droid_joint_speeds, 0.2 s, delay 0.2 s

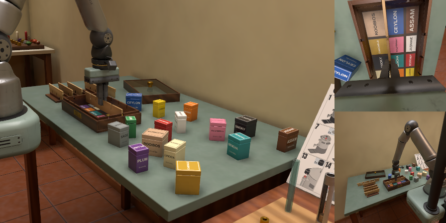R joints -32 30 -11 125 13 25 99, 416 157 56, 0 0 -100, -100 -4 0, 4. Torso joints 530. Base. Camera -101 -936 411, 56 77 -31, 81 -58 4

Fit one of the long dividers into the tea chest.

[0.02, 0.03, 0.01, -0.02, 0.01, -0.01, -0.02, 1.00, 0.000, 0.000, 0.000, 0.00]
